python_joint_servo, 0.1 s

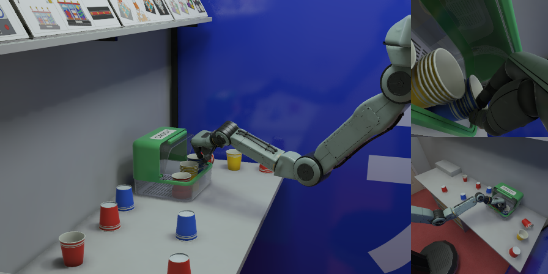R joints 8 35 72 -31 -51 4, 847 -208 113, 22 -52 -83, 92 -16 35, 0, tips 19 48 148, 23 62 150, 8 54 76, -13 51 68. Torso joints 652. Base. Camera -158 1530 742, 48 -84 -26, -87 -50 1
arm.servo_j([0.142, 0.613, 1.252, -0.543, -0.885, 0.065])
arm.gripper.move(0.000)
arm.move_thumb(0.019, 0.048, 0.148)
arm.move_index(0.023, 0.062, 0.150)
arm.move_middle(0.008, 0.054, 0.076)
arm.move_ring(-0.013, 0.051, 0.068)
torso.move(0.652)
base.move(0.000, 0.000, 0.000)

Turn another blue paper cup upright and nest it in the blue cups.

arm.servo_j([0.143, 0.613, 1.250, -0.543, -0.882, 0.066])
arm.move_thumb(0.020, 0.052, 0.147)
arm.move_index(0.023, 0.058, 0.148)
arm.move_middle(0.008, 0.055, 0.075)
arm.move_ring(-0.013, 0.052, 0.067)
